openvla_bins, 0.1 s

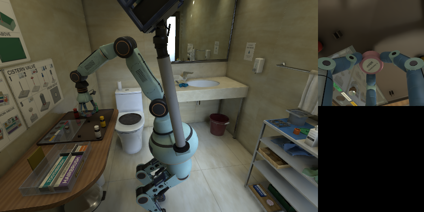R -473 48 1008, 2 91 42, 65 31 -70, 36, tips 0 -25 146, 23 13 146, -23 13 146. Base. Camera 516, -2 -91 -41

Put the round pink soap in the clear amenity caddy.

129 135 111 127 121 124 39 128 128 128 128 128 128 128 128 128 128 128 128
